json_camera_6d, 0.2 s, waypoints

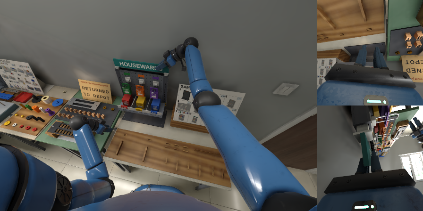R -2 -234 744, -73 29 62, -22 76 -61, 12. L -325 151 786, 25 31 92, -80 -46 38, 24. Base. Camera 925, 0 -62 -78
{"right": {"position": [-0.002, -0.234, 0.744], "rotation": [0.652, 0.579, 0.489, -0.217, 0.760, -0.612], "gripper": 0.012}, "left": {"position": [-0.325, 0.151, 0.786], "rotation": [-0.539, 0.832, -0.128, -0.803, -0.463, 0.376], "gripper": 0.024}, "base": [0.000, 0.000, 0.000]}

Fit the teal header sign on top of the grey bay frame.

{"right": {"position": [-0.001, -0.230, 0.748], "rotation": [0.651, 0.579, 0.491, -0.216, 0.761, -0.611], "gripper": 0.000}, "left": {"position": [-0.324, 0.151, 0.786], "rotation": [-0.540, 0.832, -0.128, -0.803, -0.463, 0.375], "gripper": 0.024}, "base": [0.000, 0.000, 0.000]}
